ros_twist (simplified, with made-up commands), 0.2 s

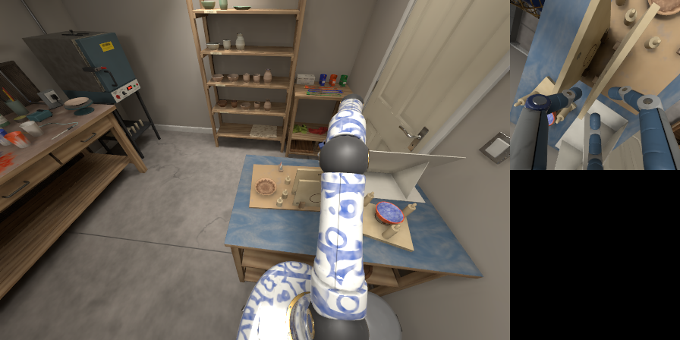R 577 -98 214, -18 -2 -98, 98 7 -18, 46, tips 0 -31 146, 27 16 146, -26 16 146. Base. Camera 21 161 720, 70 9 -71, 12 -99 0

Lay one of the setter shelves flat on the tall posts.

twist: {linear: {x: 0.002, y: 0.005, z: -0.005}, angular: {x: 0.02, y: -0.01, z: 0.02}}
gripper: {position: 0.046}
thumb: {thumb_x: 0.000, thumb_y: 0.000, thumb_z: 0.000}
index: {index_x: 0.000, index_y: 0.000, index_z: 0.000}
middle: {middle_x: 0.000, middle_y: 0.000, middle_z: 0.000}
cmd_vel: {linear: {x: 0.000, y: 0.000}, angular: {z: 0.00}}
